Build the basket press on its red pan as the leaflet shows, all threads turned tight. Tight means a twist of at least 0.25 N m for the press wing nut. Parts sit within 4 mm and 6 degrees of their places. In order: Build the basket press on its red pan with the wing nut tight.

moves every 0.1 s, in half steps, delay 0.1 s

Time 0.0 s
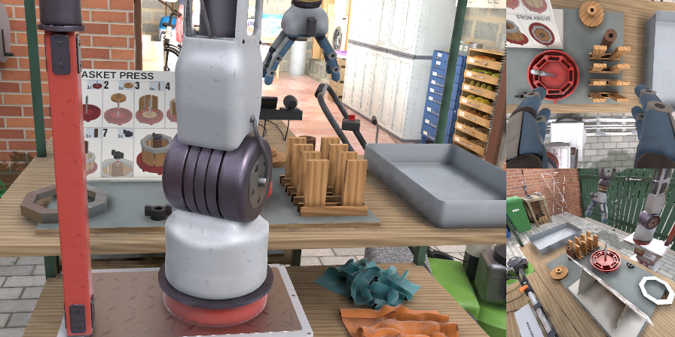C518 R530533531501596528597493521126t518426647i518574647m482574647r482426647e495449427

hold
B500496500
B500487500
B500474500
B500460500
B500448501
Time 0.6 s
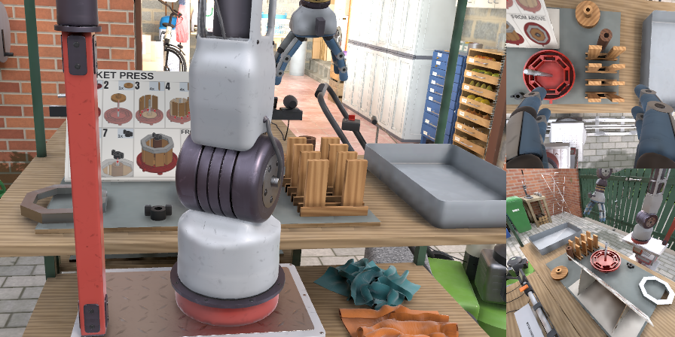C518 R541533533501596528597492521126t518426647i518574647m482574647r482426647e504449429

B500439501
B500434501
B500432500
B500432500
B500435500
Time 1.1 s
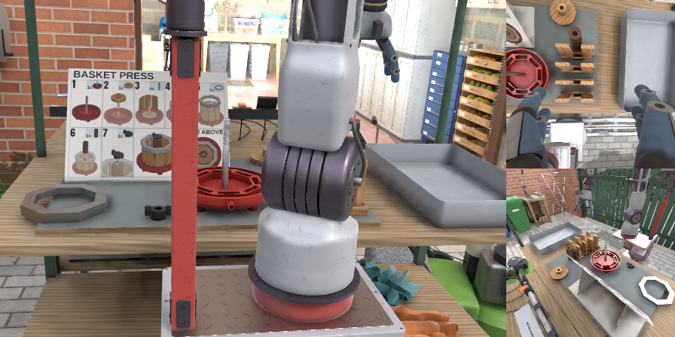C518 R574533538501596528597493521126t518426647i518574647m482574647r482426647e536449434

B500441501
B500451501
B500462501
B500475500
B500488500
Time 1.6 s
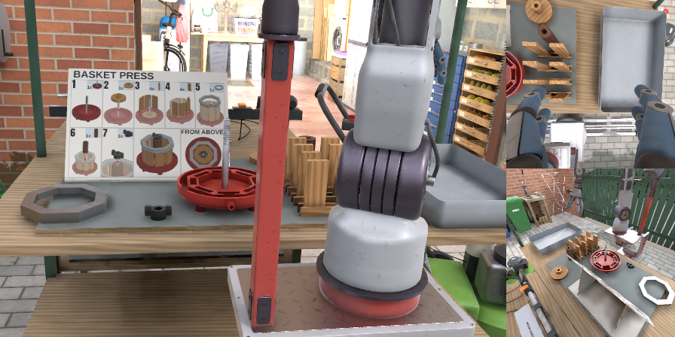C518 R594533541501596528597493521126t518426647i518574647m482574647r482426647e558449437

hold
hold
hold
hold
hold
R493506509502496502500t500503500i500497500m500497500r500503500
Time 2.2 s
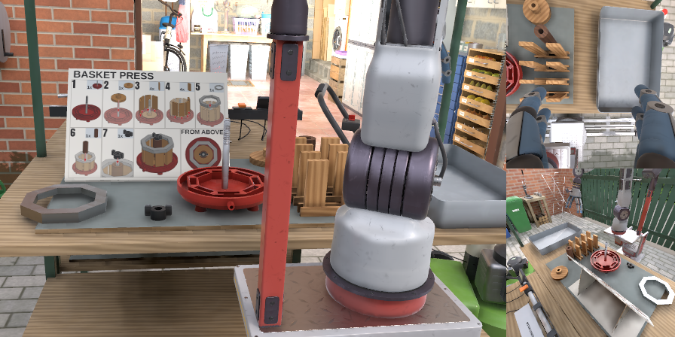C518 R594533541501596528597493522126t518426647i518574647m482574647r482426647e559449438

R483514521503492504500t500506500i500494500m500494500r500506500
R465528537507486507500t500509500i500491500m500491500r500509500
R451538553510482511500t500510500i500490500m500490500r500510500
R437548569512476514500t500509500i500490500m500490500r500510500
R428554581514470516500t500507500i500489500m500489500r500511500
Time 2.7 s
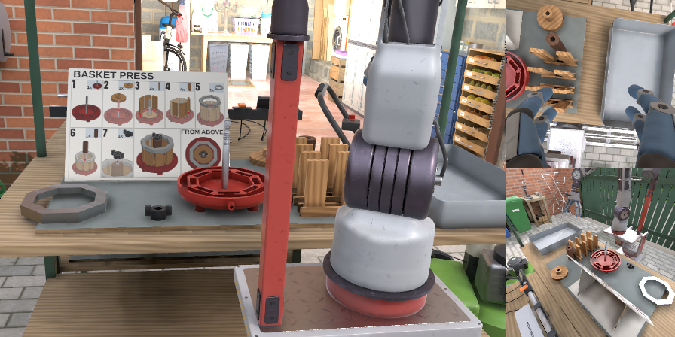C518 R584540552491594533594498534106t518439647i518561647m482561647r482439647e562449445

R423558585517468518500t500505500i500489500m500489500r500511500
R423560587517468518500t500505500i500489500m500489500r500511500
R421560588517468518500t500506500i500489500m500489500r500511500
R421562588519468518500t500507500i500489500m500489500r500511500
R421560588519468518500t500508500i500490500m500490500r500510500
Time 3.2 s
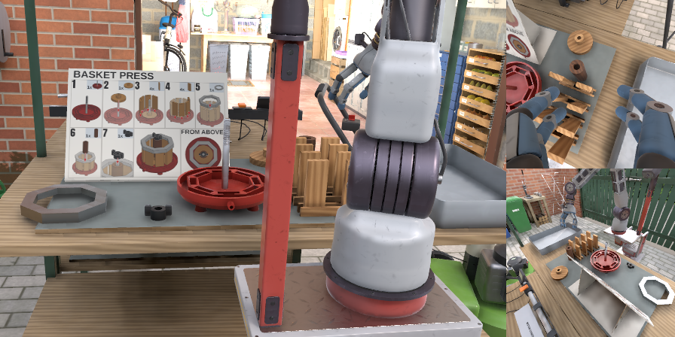C518 R562557576465585540580504560077t518450647i518543647m482543647r482457647e565454468

R423560589517468518500t500509500i500496500m500496500r500504500
R421560590517468518500t500509500i500497500m500497500r500503500
R421562590517468520500t500499500
R421560590519468520500t500507499i500484497m500484497r500516497
R421560590519468518500t500501500i500499500m500499500r500501500
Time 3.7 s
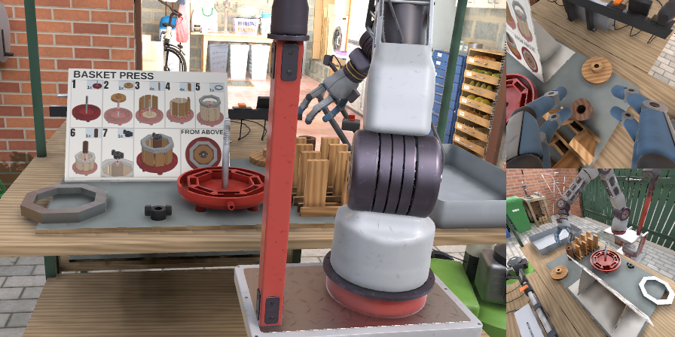C518 R544570596444574538562506579063t518457647i518536647m482536647r482464647e567468495

R420560590519468518500t500504500i500502500m500502500r500498500
R423560589517468518500t500502500
R430554580514472516500
R441544567512476514500
R456530548510482511500
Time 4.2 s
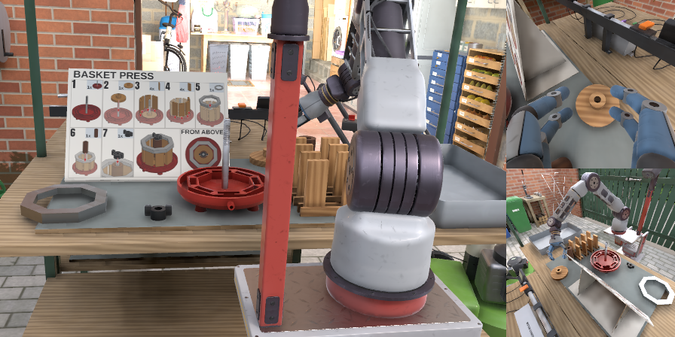C518 R524585617426560529538502593059t518462647i518537647m482537647r482463647e564490519

R474522532507488507500
R488508516
hold
hold
hold
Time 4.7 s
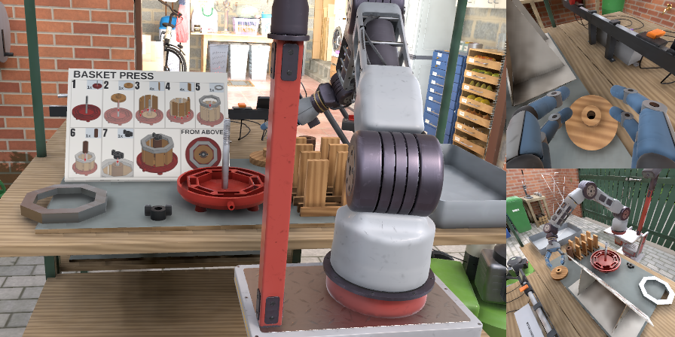C518 R521587620423558528534500594059t518462647i518537647m482537647r482463647e564497523

R498508500
R498518500
R494536501500502502500
R494546501
R492550503
R492544503
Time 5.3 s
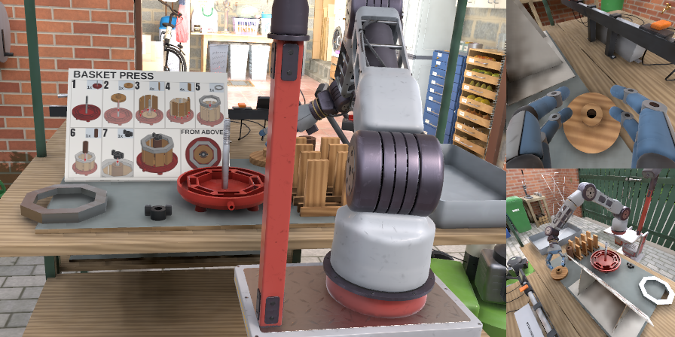C518 R520594620423557529535500594059t518462647i518537647m482537647r482463647e563501526

R492534503
R494522501
R498510500
hold
hold
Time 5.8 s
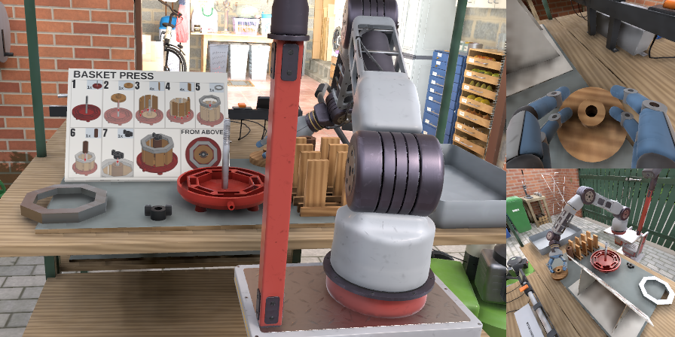C518 R519601620423557529535500594059t518462647i518537647m482537647r482463647e563505528

hold
Rm500487501r500513501
Rm500483498r500517498
Rm500481496r500519496
Rm500481495r500519495
Rm500481494r500518494
